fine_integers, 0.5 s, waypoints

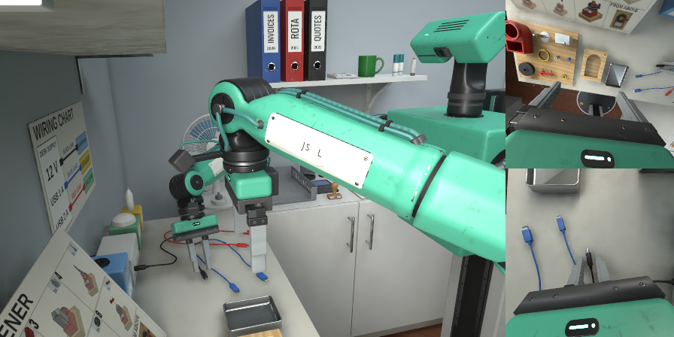R 678 -107 29, -8 42 -90, 98 20 1, 22. L 622 213 257, 0 0 -100, 0 -100 0, 110. Base. Camera 720 684 523, -21 -93 -29, -97 23 -3
67786,-10662,2883,-17483,-21516,-4064,2192,62206,21333,25682,-31415,-18,36,11000,0,0,0

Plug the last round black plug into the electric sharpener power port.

67772,-10651,1266,-17487,-21512,-4066,2192,62195,21346,25683,-31404,-17,37,11000,13,-2,0
